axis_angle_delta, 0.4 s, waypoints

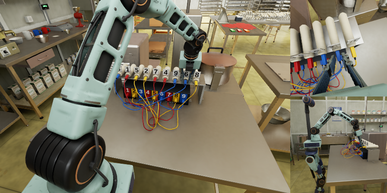R 620 -293 1038, 35 -3 -93, -8 -100 0, 25. Base. Camera -110 -181 1465, 79 13 -60, 14 -99 -3

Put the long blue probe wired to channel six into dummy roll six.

position: -5.0 3.2 5.5; rotation: 0.26 0.96 0.12 0.4; gripper: 2.7
base: 0.0 0.0 0.0
